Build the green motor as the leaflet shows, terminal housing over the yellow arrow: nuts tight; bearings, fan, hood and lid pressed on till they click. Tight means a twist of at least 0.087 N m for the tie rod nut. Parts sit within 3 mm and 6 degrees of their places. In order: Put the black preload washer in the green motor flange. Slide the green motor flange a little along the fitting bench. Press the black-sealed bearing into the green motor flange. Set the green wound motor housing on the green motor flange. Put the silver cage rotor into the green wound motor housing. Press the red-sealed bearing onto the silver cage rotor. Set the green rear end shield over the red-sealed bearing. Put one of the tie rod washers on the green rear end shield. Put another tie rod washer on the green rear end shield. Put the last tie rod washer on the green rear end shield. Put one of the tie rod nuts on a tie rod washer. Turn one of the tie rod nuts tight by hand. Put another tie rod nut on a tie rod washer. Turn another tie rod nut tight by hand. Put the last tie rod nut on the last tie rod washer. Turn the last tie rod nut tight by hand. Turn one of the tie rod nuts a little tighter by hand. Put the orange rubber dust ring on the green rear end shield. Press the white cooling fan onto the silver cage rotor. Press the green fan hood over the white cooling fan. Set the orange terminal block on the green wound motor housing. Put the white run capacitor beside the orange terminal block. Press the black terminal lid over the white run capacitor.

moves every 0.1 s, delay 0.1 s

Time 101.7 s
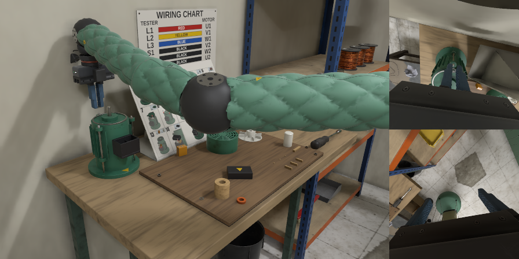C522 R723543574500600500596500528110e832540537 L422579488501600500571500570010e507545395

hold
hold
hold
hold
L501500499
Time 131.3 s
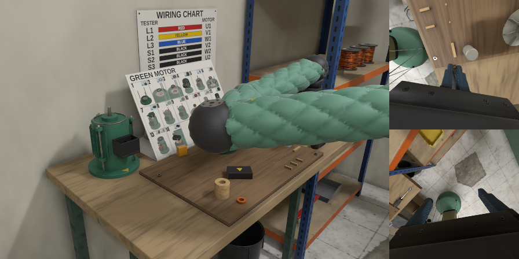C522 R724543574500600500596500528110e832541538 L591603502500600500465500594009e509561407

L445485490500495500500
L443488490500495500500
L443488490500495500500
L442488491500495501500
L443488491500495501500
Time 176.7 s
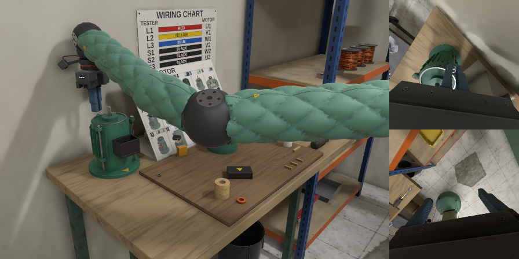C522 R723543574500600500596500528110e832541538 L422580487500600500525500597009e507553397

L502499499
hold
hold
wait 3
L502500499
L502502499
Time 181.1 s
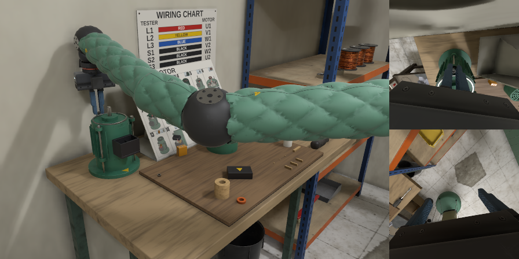C522 R723543574500600500596500528110e832541538 L423583488500600500593500537009e507552396

L500498498500470500500
L499498498500446500500
L500498498500441500500
L501498497500441500500
L501498496500448501492e500503508
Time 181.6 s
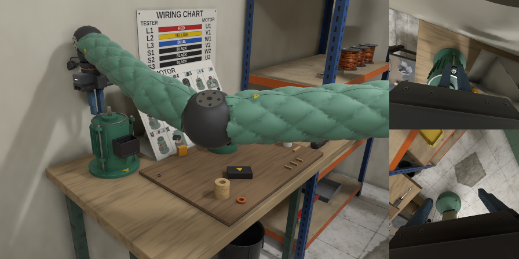C522 R723543574500600500596500528110e832541538 L422583487500600500554500584015e507553396

L501497498500488501500e500500509
L502497500500530500500
L503497501500555500500
L503497501500559500500
L503497500500559500497
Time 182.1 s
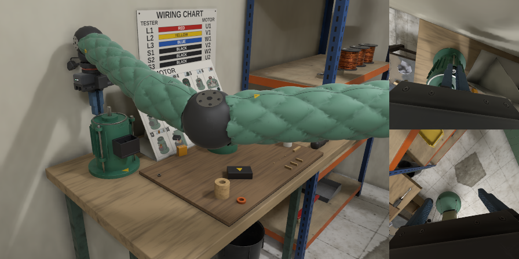C522 R723543574500600500596500528110e832541538 L422583487500600500571500571009e507553396

L503497500500551500506
L502497499500513500500e500498510
L500497498500470500500
L499498498500446500500
L500499498500441500500
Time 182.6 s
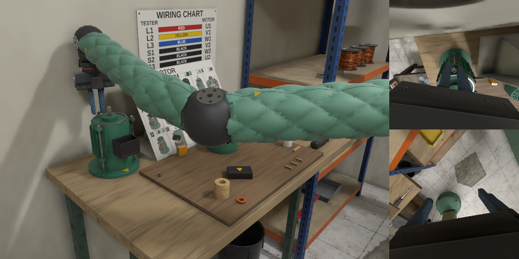C522 R723543574500600500596500528110e832541538 L422582487500600500584500554015e507552396

L500499497500441500500
L501498496500448501492
L502498498500487500500
L502497500500530500500
L503498502500554500500e500497511
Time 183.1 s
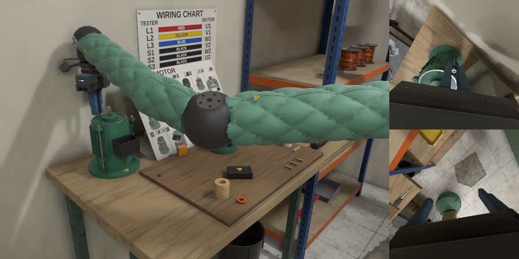C522 R723543574500600500596500528110e832541538 L422583487500600500535500594009e507554396

L503498501501560500500
L503498501501558500500
L503498500500551500506
L502498499500513500500
L500498499500470500500
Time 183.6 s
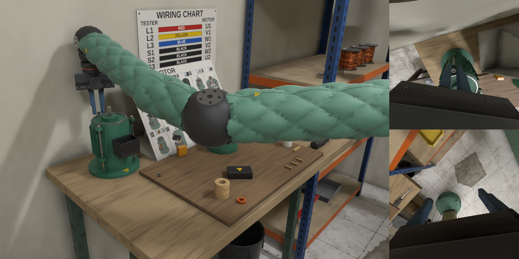C522 R723543574500600500596500528110e832541538 L423583487500600500597500526015e507552396

L500498498500447500500
L500497497500442501500e501504509
L500497496500440501500
L500497496500447500492
L502498499500488500500
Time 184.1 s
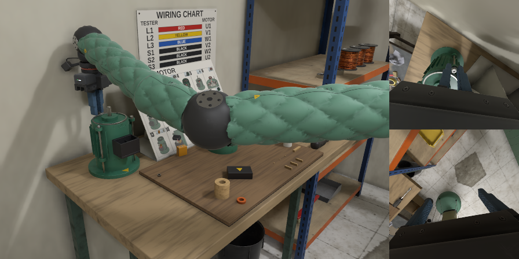C522 R723543574500600500596500528110e832541538 L422583487500600500537500593015e507553396

L502499501500530500500e500498511
L503498501500554500500
L503498501500559500500
L503498500500560500497
L504498500500556500500
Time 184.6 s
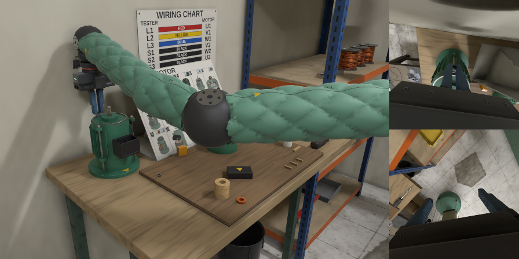C522 R723543574500600500596500528110e832541538 L422583487500600500583500555009e507552396

L503498500500536500500
hold
hold
hold
L500498499500477500506
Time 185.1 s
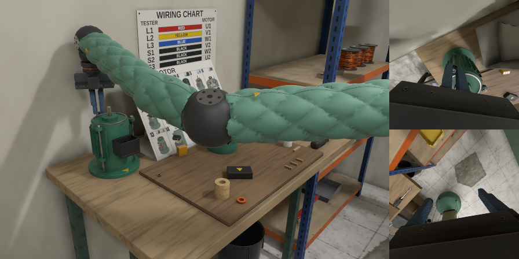C522 R723543574500600500596500528110e832541538 L423583488500600500599500516009e507552396

L499498498500454500500
L499498497500442500500e502503509
L499498497500440501500
L500498496500439501500
L501498497500449500492
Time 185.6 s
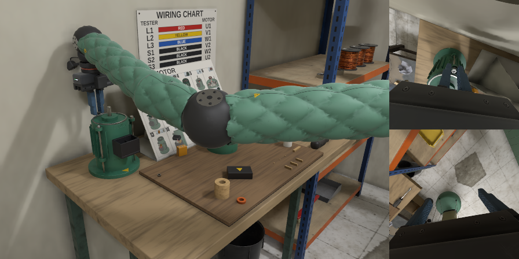C522 R723543574500600500596500528110e832541538 L422583487500600500554500584015e507553396

L501498498501488500500
L502498501501530500500
L503498501500554500500e500497510
L503498501500560500500
L504498500500559500497
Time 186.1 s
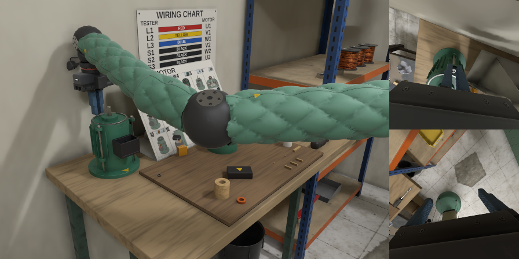C522 R723543574500600500596500528110e832541538 L422583487500600500570500571010e507553396

L503498500500551500506
L502498499500513500500
L500498499500470500500
L500498498500446501500
L500498497500441501500e501503508
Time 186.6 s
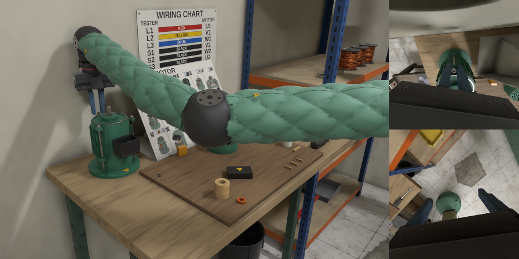C522 R723543574500600500596500528110e832541538 L422583487501600500584500554016e507553396

L500498496500441500500
L500497497500449500491
L501498499500487500500
L502498500501530500500
L503497501501553500500
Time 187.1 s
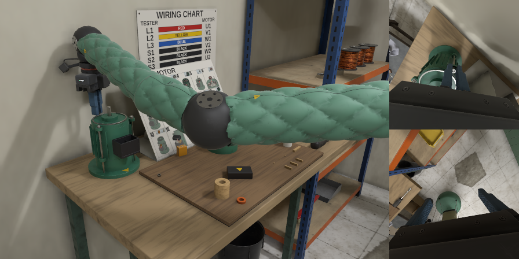C522 R723543574500600500596500528110e832541538 L422583487500600500536500593009e507554396

L503497501500559500500e501497509
L504497500500561500500
L504497500500552500506
L502497499500512500500
L500497498500470500500
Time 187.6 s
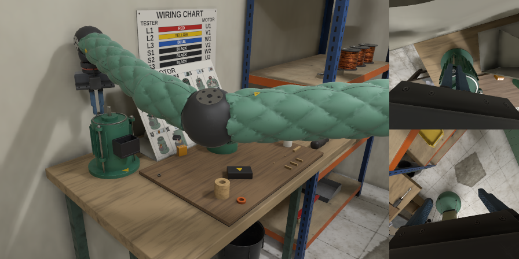C522 R723543574500600500596500528110e832541537 L423583488500600500597500526009e507552396

L500498497500446500500
L500499497500442500500
L500499497500442501500e500503509
L500498497500448501492
L501497498500486500500
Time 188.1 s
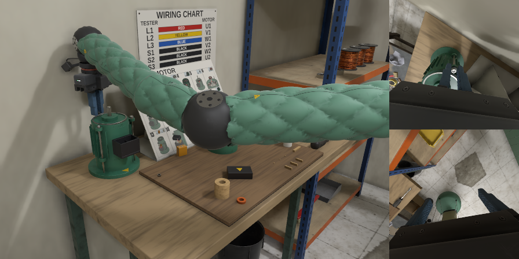C522 R723543574500600500596500528110e832541538 L422583487500600500537500593015e507553396

L502497501500531500500
L503497501500554500500
L503497501500559500500
L504497500500559500497
L504497500500551500506e500498509
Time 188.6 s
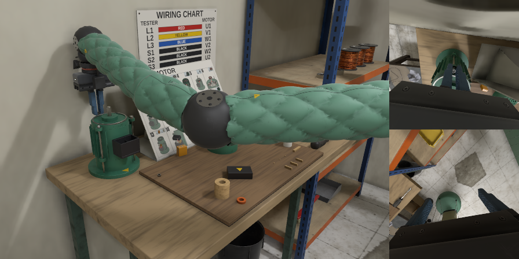C522 R723543574500600500596500528110e832541538 L422583487500600500584500555009e507553396

L502497499500512500500e501499509
L500497498500469500500
L500498498500447500500
L500499498500442500500
L500499497500441500500
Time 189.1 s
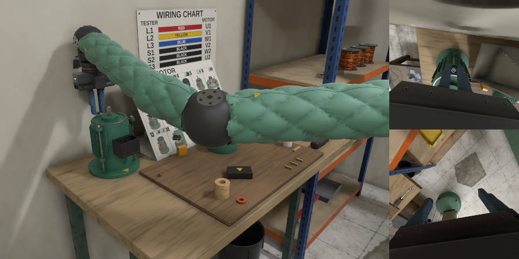C522 R723543574500600500596500528110e832541538 L422583487500600500571500570015e507553396

L500498497500448500492
L501497498500488500500e501500509
L502498500500531501500
L503498501500554501500
L503498501500559500500
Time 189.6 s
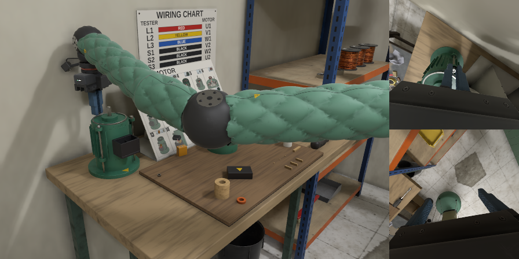C522 R723543574500600500596500528110e832541538 L422583487500600500553500585009e507553396

L504498501500560500497
L504498500500551500506
L502498499500513500500
L500497498500471500500e501501511
L500498498500446500500
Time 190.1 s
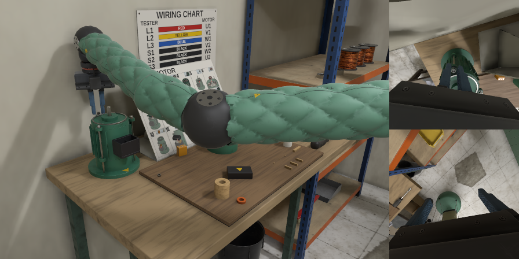C522 R723543574500600500596500528110e832541538 L423583487500600500593500537015e507553396

L500497497500441500500
L500498497500442500500
L500498497500448500492
L501498499500487500500
L502498500500530500500e501497508
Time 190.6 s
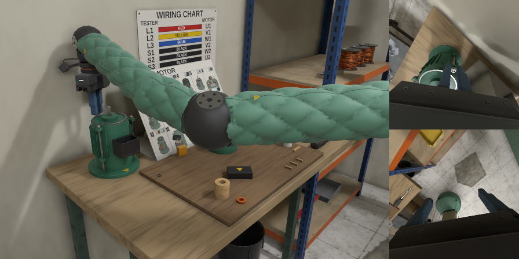C522 R723543574500600500596500528110e832541538 L422583487500600500525500597015e507554397

L503498501501555500500
L503498501501560500500
L504498500500560500497
L504498500500551500506
L502498499500513500500
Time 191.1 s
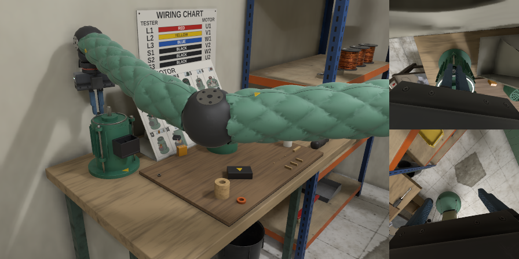C522 R723543574500600500596500528110e832541538 L423583487500600500593500537009e507552396

L501498498500470500500
L500498498500446500500
L500498497500441501500e500503510
L500498497500441501500
L500497496500448500492
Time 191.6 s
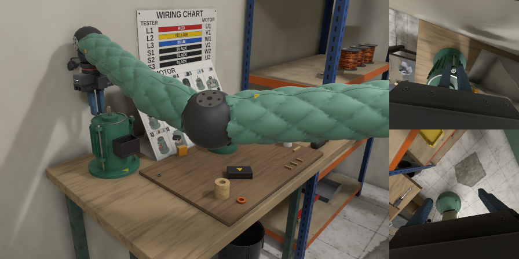C522 R723543574500600500596500528110e832541538 L422583487500600500555500584015e507553396

L501498499500488500500
L502497501500531500500
L503497502500555500500
L504497501501559500500e500499508
L504497500501559500500e500497506
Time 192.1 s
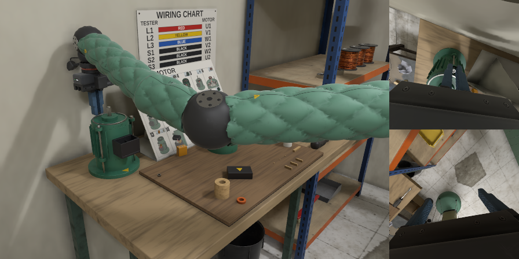C522 R723543574500600500596500528110e832541538 L422583487500600500570500571009e507553396

L504497500500555500497e501499508
L503497499500536500500e500499510
hold
L502497499500502500500
hold
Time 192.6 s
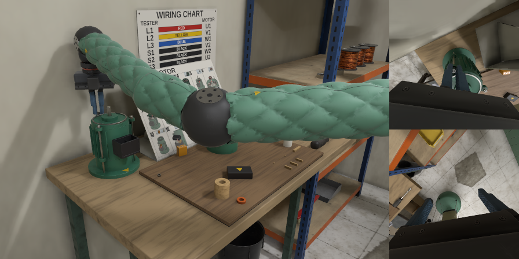C522 R723543574500600500596500528110e832541538 L423583488500600500599500516009e507552395

L502497499500496500506
L501497498500477500500
L500497498500455500500
L499499498500444500500
L499499498500440500500
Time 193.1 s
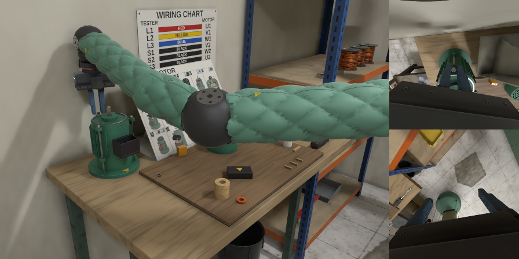C522 R723543574500600500596500528110e832541538 L422582487500600500584500554015e507552395

L499499497500441500500
L500498496500449500492
L501497498500488500500
L502497500500530500500e500497511
L503498501500554500500
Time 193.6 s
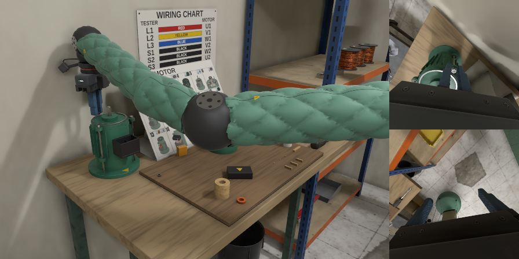C522 R723543574500600500596500528110e832541538 L422583487500600500536500593015e507554396

L503497500500559500500
L504498500500558500500
L503498500500551500505
L502498499500513500500
L500498498500469500500
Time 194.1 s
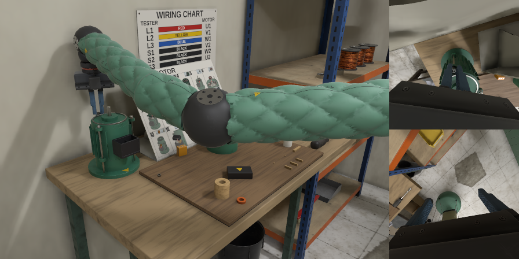C522 R723543574500600500596500528110e832541538 L423583487501600500597500525010e507552396

L499498498500445501500
L500498498500441501500e500503511
L501498497500441500500
L501497496500448500491
L501498498500487500500
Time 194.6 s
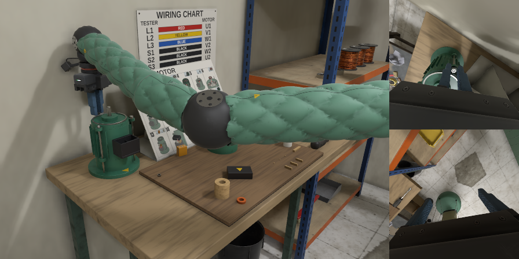C522 R723543574500600500596500528110e832541538 L422583487500600500537500593016e507553396

L502498501501530500500
L502498501501554500500
L503498501500559500500e501497508
L503498501500560500500
L503498500500552500515
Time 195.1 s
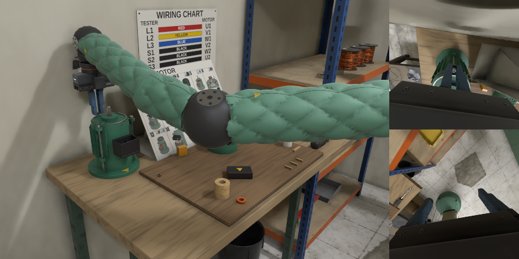C522 R723543574500600500596500528110e832541538 L422583487500600500583500556010e507553396

L502497500500513500505
L500497499500470501500
L500498498500446501500
L500498497500442500500
L500498496500442500500e501503510
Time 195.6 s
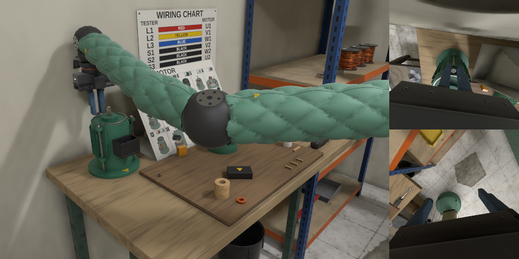C522 R723543574500600500596500528110e832541538 L422583487500600500571500570015e507553396

L500498497500448500492e502502508
L501497498501487501500
L502497500501530500500
L503497501500554500500
L503497501500560500497
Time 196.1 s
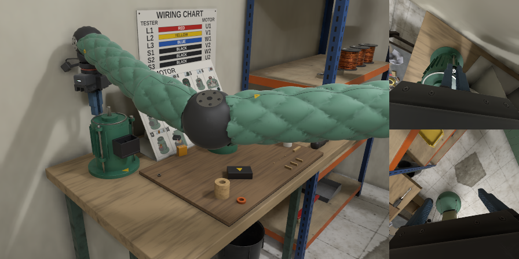C522 R723543574500600500596500528110e832541538 L422583487500600500553499585009e507553396

L504497501500559500500
L504497500500551500506
L502497499500513500500e501499509
L501497498500471500500
L500497497500446500500
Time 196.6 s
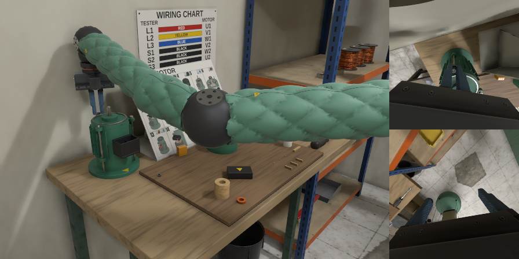C522 R723543574500600500596500528110e832541538 L422583487500600500593500537015e507552396

L500498498500442500500
L499499497500440500500
L500499497500448501492
L501498498500488501500
L502497500500530500500e501498509
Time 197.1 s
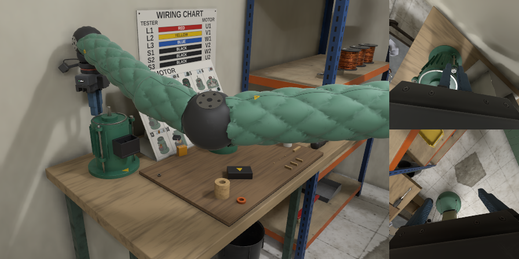C522 R723543574500600500596500528110e832541538 L422583486500600500525500597013e507554396

L503497501500554500500
L503497501500558500500
L504497501500559500497
L504497500500552500506
L502497499500513500500
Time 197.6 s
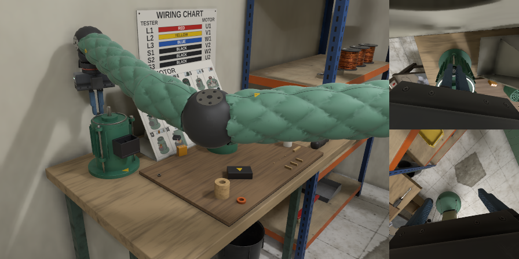C522 R723543574500600500596500528110e832541538 L422583487500600500593500538009e507552396

L501497498500470500500
L500498498500447500500e501503512
L499499498500442500500
L499498497500441500500
L501499497500448500492
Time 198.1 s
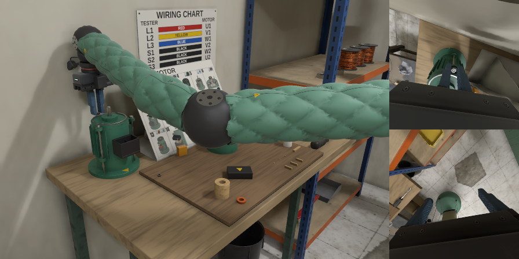C522 R723543574500600500596500528110e832541538 L422583487500600500555500584015e507553396

L502498498500487500500
L502497500501530500500e500498509
L502497501501554500500
L503497501500559501500
L504497501500559501497
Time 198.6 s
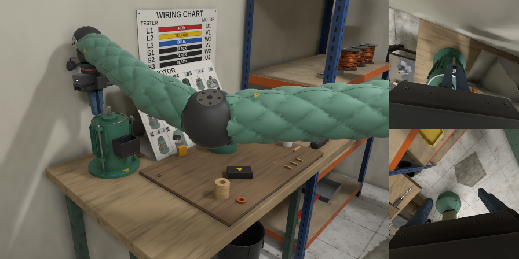C522 R723543574500600500596500528110e832541538 L422583487501600500570500571009e507553396

L504497500500551500506
L502497499500513500500
L500497499500470500500
L500497498500446500500e501501511
L500497498500440500500
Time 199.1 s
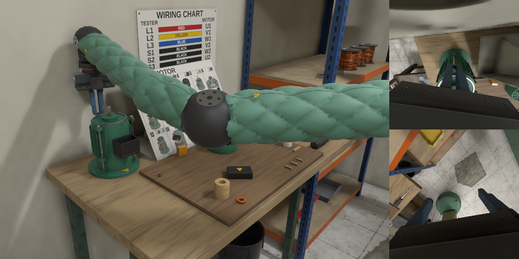C522 R723543574500600500596500528110e832541538 L422583487500600500584500554009e507553396

L500497497500440500500
L500498497500449500492
L501498498500487501500
L502499500501530501500
L503499501501554500500
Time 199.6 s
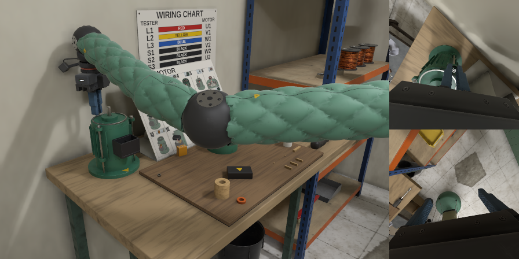C522 R723543574500600500596500528110e832541538 L422583487500600500536500593010e507553396

L503499501500559500500
L504499501500559500497
L504499500500555500500e500498508
L503499500500537500497
hold
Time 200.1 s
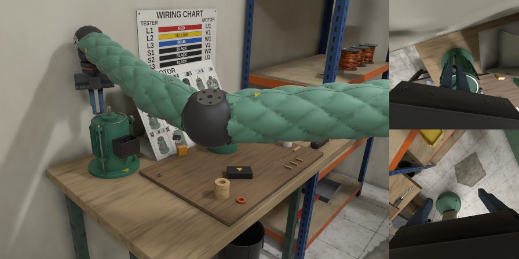C522 R723543574500600500596500528110e832541538 L423583487500600500598500521010e507552396

hold
L502499499500500500497
L502499499500496500515
L501498499500476500505
L500498498500455500500
L499498498500444500500
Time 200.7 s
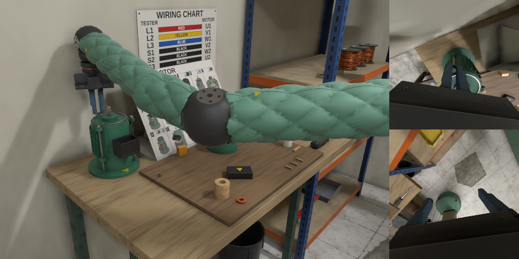C522 R723543574500600500596500528110e832541538 L423583487500600500596500528018e507552396

L499498497500441500500
L500498497500441500500e501501509
L501498496500448500492
L501497498500487500500
L502497499500530500500
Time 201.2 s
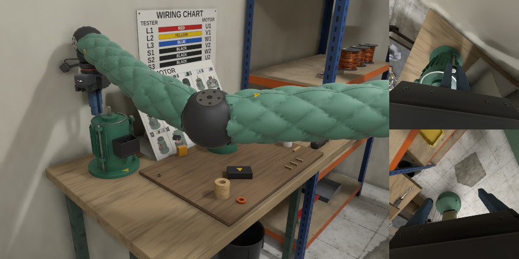C522 R723543574500600500596500528110e832541538 L422583487500600500530500595011e507553396

L503497501500553500500
L503497501500558500496
L504497500501560500504
L504497499501551500515
L502497498500513500505
